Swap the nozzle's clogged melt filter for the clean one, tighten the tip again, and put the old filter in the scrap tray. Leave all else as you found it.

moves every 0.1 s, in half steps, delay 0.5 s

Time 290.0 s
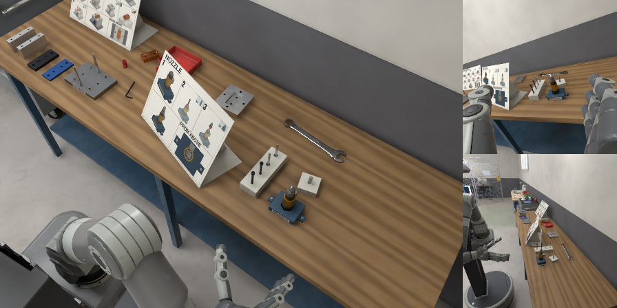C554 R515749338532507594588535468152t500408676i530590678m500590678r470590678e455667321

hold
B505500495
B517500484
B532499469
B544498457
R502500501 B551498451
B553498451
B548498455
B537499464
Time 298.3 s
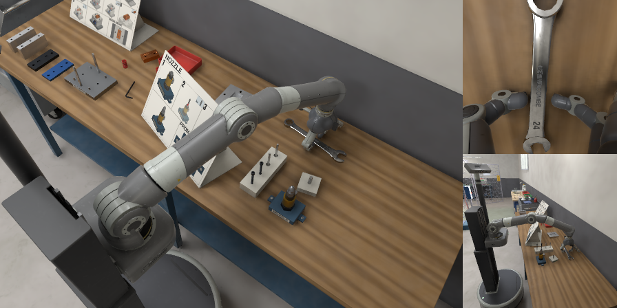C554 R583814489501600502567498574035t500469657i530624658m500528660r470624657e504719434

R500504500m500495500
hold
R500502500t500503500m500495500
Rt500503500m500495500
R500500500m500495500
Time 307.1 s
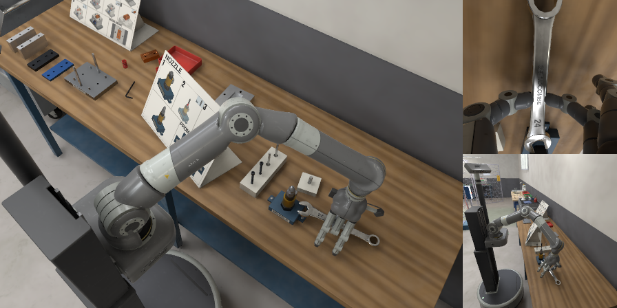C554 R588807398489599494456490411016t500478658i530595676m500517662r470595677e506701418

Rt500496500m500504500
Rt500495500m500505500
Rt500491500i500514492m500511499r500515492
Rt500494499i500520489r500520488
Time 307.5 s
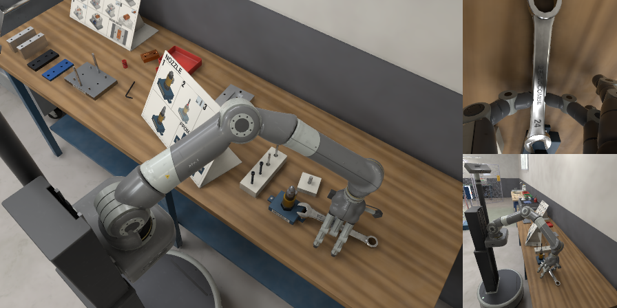C554 R587809398489599494456490411017t500478659i530595676m500517662r470595677e506702418

Ri500520488m500506498r500521487
Ri500516488m500502499r500516489
R500494500i500511491r500511491
R502480498r500507494
R507466497i500504497
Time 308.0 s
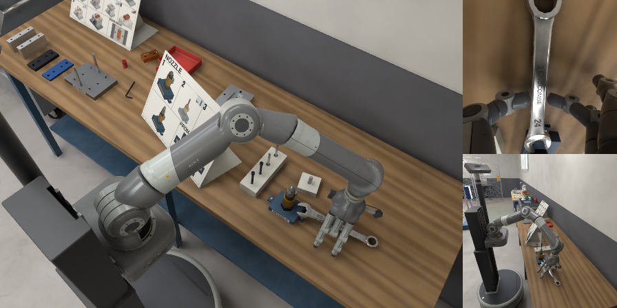C554 R587809398489599494456490411027t500473659i530597675m500523662r470597675e506702418

R509454494t500501500
R509450494i500501499
R509458496
R507472495
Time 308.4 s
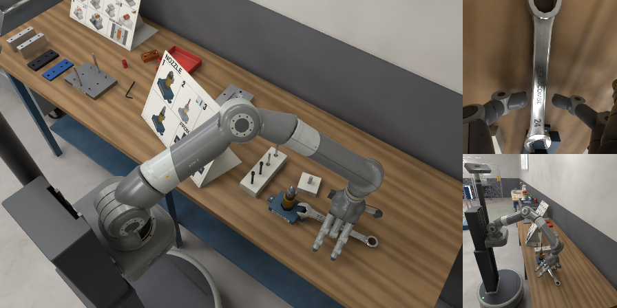C554 R587809398489599494456490411037t500469657i530620660m500529660r470620661e506701418

hold
R500498498
hold
hold
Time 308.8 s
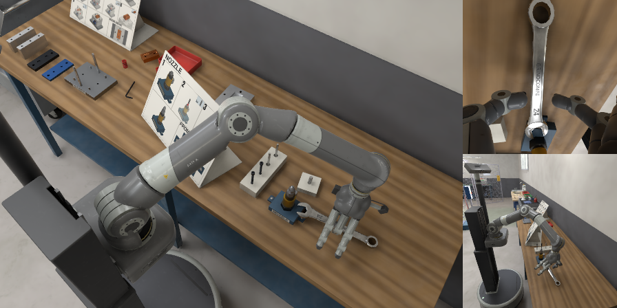C554 R589799397489599494456490411037t500469657i530624657m500529660r470624657e505698416

Rt500498503i500499501m500502502r500499501
Rt500486513i500491508m500515512r500491507
Rt500464521i500479515m500538519r500479515
Rt500450517i500472518m500547516r500473517
Rt500456507i500474514m500540506r500475514
Rm500522500
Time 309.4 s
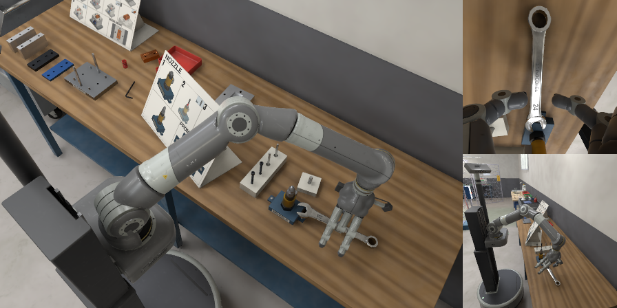C554 R590796397489599494456490411036t500469657i530625657m500529660r470624657e505698415

Rt500484496m500512498
Rm500508498
Rm500505499
hold
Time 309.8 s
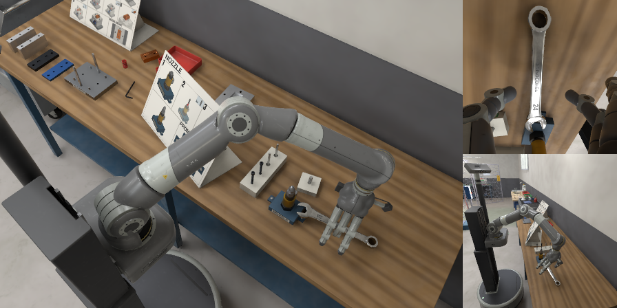C554 R590796397489599494456490411101t500439678i530606670m500563679r470607670e505698415

Rt500508500i500491500m500491500r500491500
Rt500513500i500487500m500487500r500487500
Rt500512500i500488500m500489500r500489500
R500502500502500500500t500509500i500489500m500489500r500489500
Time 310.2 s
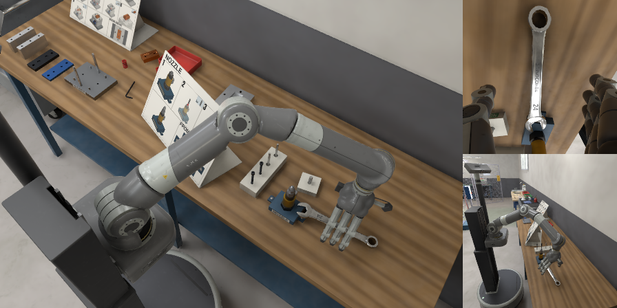C554 R590796397489599494456490411152t500410676i530591678m500588678r470591678e505698415

R500504498502500498500t500507500i500488500m500489500r500489500
R500504498502500498500t500506500i500488500m500489500r500489500
R500502500t500506500i500488500m500489500r500489500
R500504498502500498500t500507500i500488500m500489500r500489500
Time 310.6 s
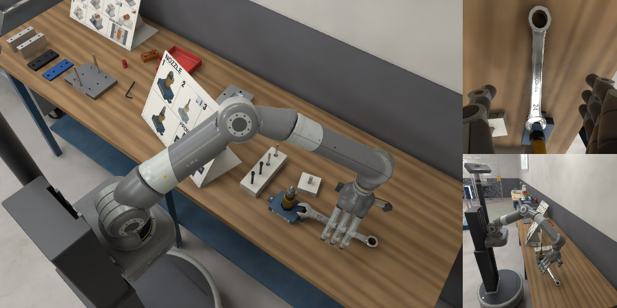C554 R590796397489599494456490411143t500415676i530582678m500582679r470583679e505698415

R502504498t500508500i500488500m500489500r500489500
R500504498t500509499i500488500m500489500r500489500
R500504500502500500500t500509499i500488500m500488500r500488500
R500504500t500510500i500488500m500488500r500488500
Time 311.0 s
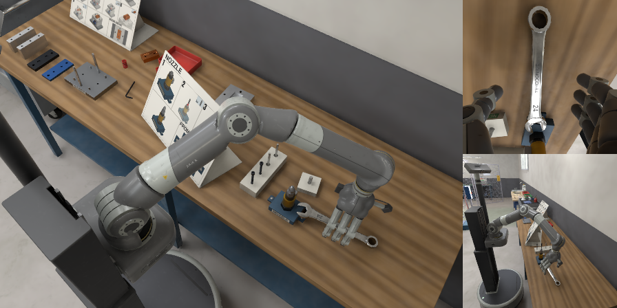C554 R590796396489599495456491411120t500425676i530568678m500568678r470569678e505697415

R500502498502502498500t500510500i500488500m500488500r500488500
R500504498t500511500i500488500m500488500r500488500
R500504498502500498500t500511500i500488500m500488500r500488500
R502504498t500511500i500495500m500488500r500488500
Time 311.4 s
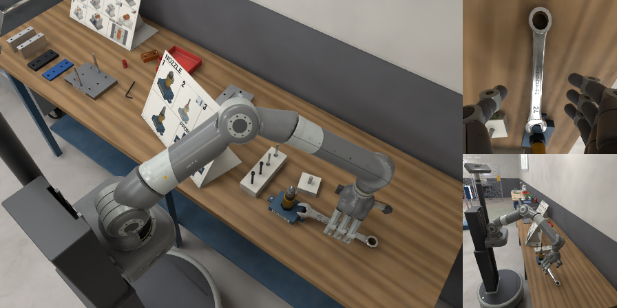C554 R591797396490599497456492410099t500433676i530554678m500555678r470556678e505697414

R500502498502500498500t500512500i500495500m500494500r500494500
R500502498t500512500i500496500m500495500r500495500
R500502498502500500500t500512500m500498500
Rt500512500
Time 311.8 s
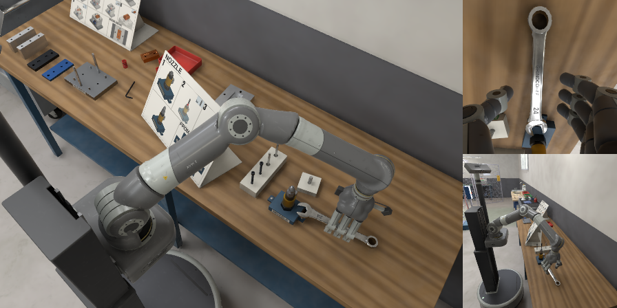C554 R591798396490600498455494411074t500444676i530539678m500541678r470542678e505697414

Rt500505499i500496499m500497499r500496499
Rt500503500i500499500m500499500r500499500
Rt500504499i500498500m500498500r500498500
Rt500510498i500496499m500496499r500496499
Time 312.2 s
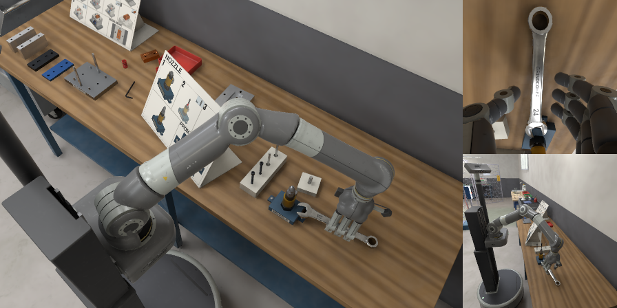C554 R591799396491600500456496411051t500457676i530532678m500531678r470532678e506697413

Rt500502500i500501500m500501500r500501500
R500504500
R500510500500500498500
R500518500
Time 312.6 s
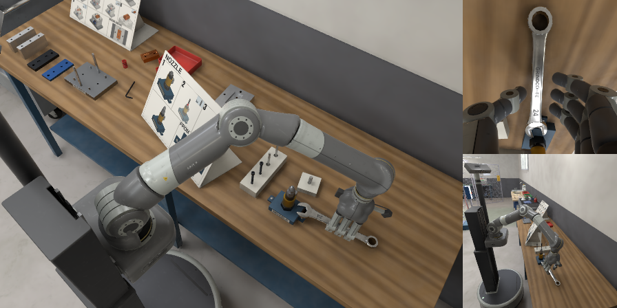C554 R591799396491600500456496410040t500466676i530528678m500528678r470528678e506697413

R500526502
R500530502
R500528500
R498520500
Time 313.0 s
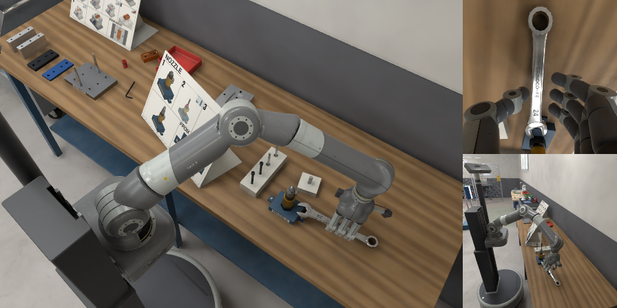C554 R591799396491600500456496410035t500470675i530528678m500528678r470528678e506697413

R498514500
R500508500t500504500i500496500m500495500r500495500
hold
Rt500504500i500496500m500495500r500495500
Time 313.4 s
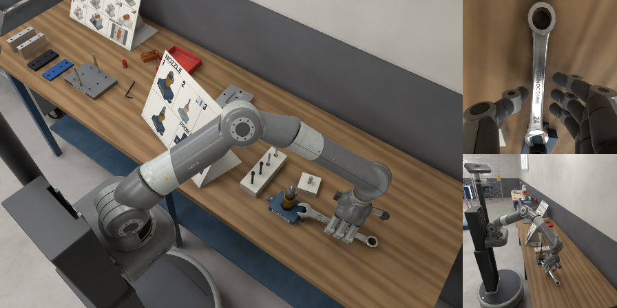C554 R591805396491600501456497410037t500469676i530529678m500529678r470529678e507699413

Rt500504500i500496500m500495500r500495500
Rt500499500i500496500m500495500r500495500
Rt500499500i500496500m500495500r500495500
Ri500496500m500495500r500495500
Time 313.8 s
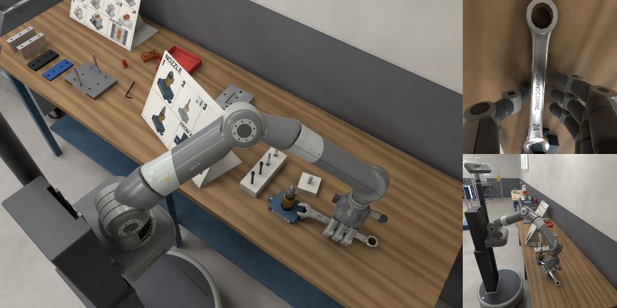C554 R591808396491600501456497410036t500469676i530528678m500528678r470529678e508701414

Ri500496500m500495500r500495500
Ri500496500m500495500r500495500
Ri500496500m500500499r500500499
Ri500496500m500501500r500501500
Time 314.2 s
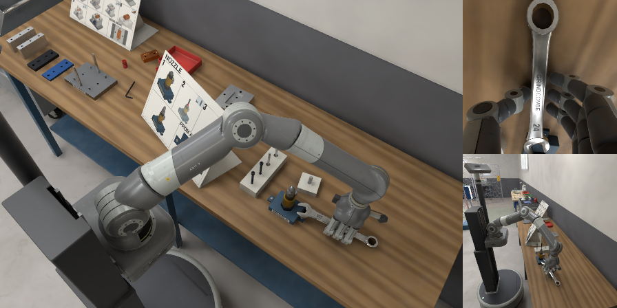C554 R591808396492600501456497410026t500473676i530523678m500522678r470522678e508701414

Ri500496500
Rt500505498i500498499m500497499r500497499
Rt500516495i500493497m500491497r500491497
Rt500525490i500488495m500486495r500486495
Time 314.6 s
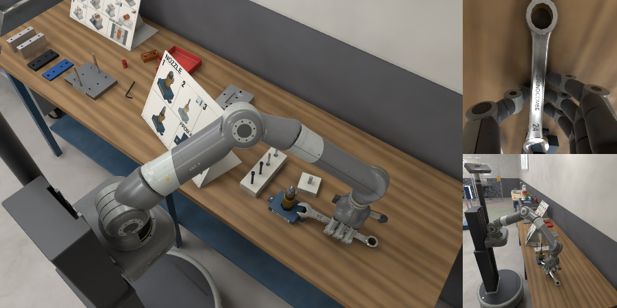C554 R591808396492600501456497410023t500471676i530519678m500517678r470517678e508701414

Rt500527489i500486494m500486495r500486495
Ri500485494m500486495r500486495
Rt500526489
hold
hold
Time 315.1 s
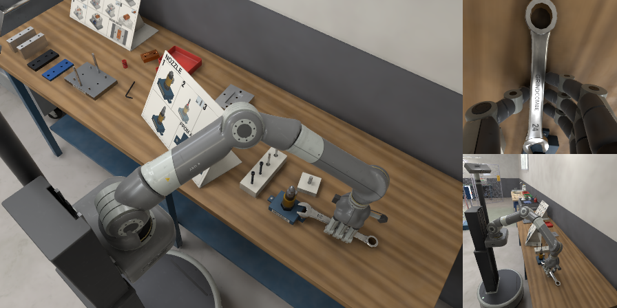C554 R591808396492600501456497411021t500472675i530516678m500516678r470517678e508701414

R500496500
R500490500
R502478498
R503462495500502500500
R501442486500508500500
R495430474498516500500
R477430456496532499500
R459436442496548499500
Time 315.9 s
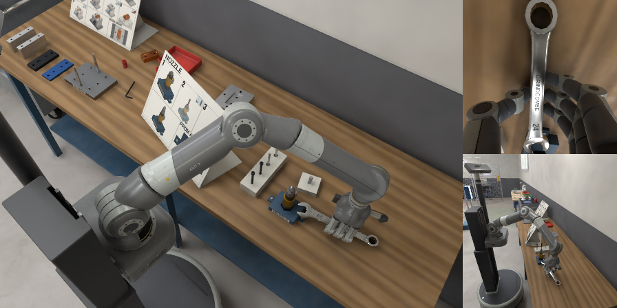C554 R591807396491600500456497410019t500474675i530515677m500516678r470516678e508701414

R446442437496554499500
R437450440494556499500
R425462447494558499500
R417474456496558499500
